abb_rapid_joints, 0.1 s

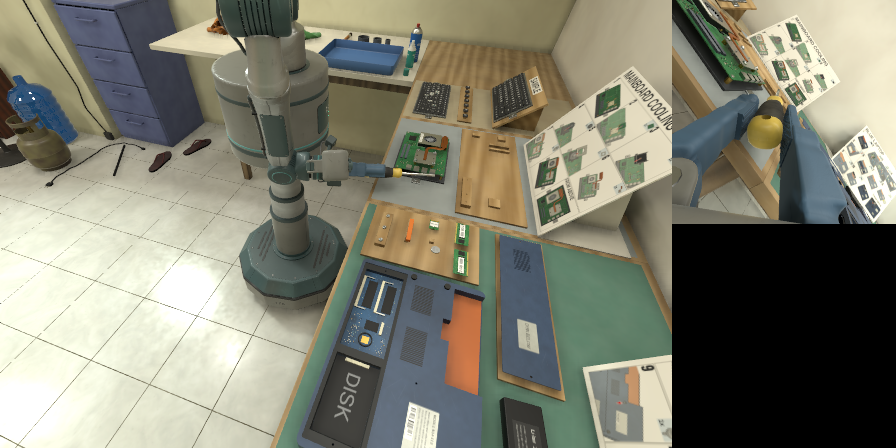R joints 75 76 123 97 90 -55, 361 -273 883, 99 16 -4, 15 -79 59, 32. Torso joints 274. Base. Camera 352 -940 1360, -11 69 -72, 99 17 2
MoveAbsJ [74.6,75.8,122.8,96.7,90.0,-55.1], vmax, fine, tool0;
g_MoveTo 32.4;
Set_torso [274.0];
Set_base [0.0,0.0,0.0];

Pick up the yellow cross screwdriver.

MoveAbsJ [75.0,71.1,117.3,86.4,84.6,-66.4], vmax, fine, tool0;
g_MoveTo 22.1;
Set_base [0.1,0.0,0.0];
